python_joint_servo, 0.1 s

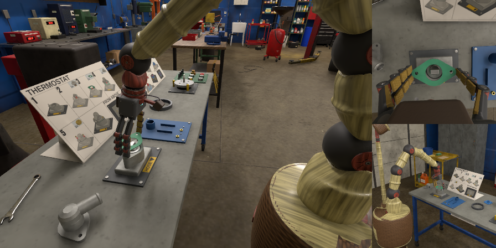R joints -16 15 15 99 1 40 -7, 616 167 939, 17 6 -98, 36 -93 1, 116. Torso joints 121. Camera 172 529 1325, 46 -73 -50, -84 -53 0
arm.servo_j([-0.271, 0.259, 0.258, 1.730, 0.017, 0.705, -0.116])
arm.gripper.move(0.116)
torso.move(0.121)

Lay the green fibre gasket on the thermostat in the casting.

arm.servo_j([-0.269, 0.258, 0.261, 1.734, 0.023, 0.698, -0.123])
arm.gripper.move(0.113)
